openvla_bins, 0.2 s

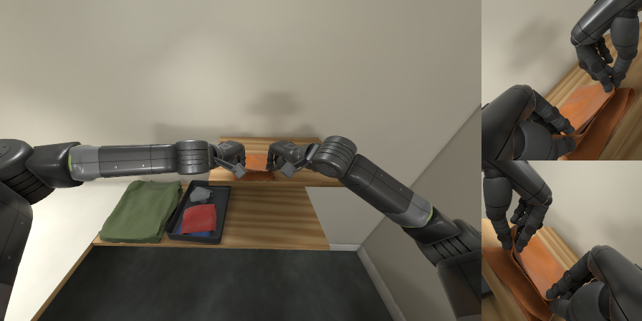R 102 19 544, -20 54 82, -45 -79 41, 0, tips 15 39 125, 26 46 124, 4 52 126, -12 47 122, -28 49 109. L -4 20 544, 20 54 82, -46 79 -41, 0, tips 17 -38 125, 24 -52 126, 4 -50 126, -13 -47 121, -28 -49 109. Base. Head 0 35. Camera 707, 0 -81 -58

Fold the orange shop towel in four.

128 132 129 126 127 127 0 128 128 128 128 128 128 128 128 128 128 128 128 128 128 128 128 131 130 126 127 129 0 128 128 128 128 128 128 128 128 128 128 128 128 128 128 128 128 128 128 128 128
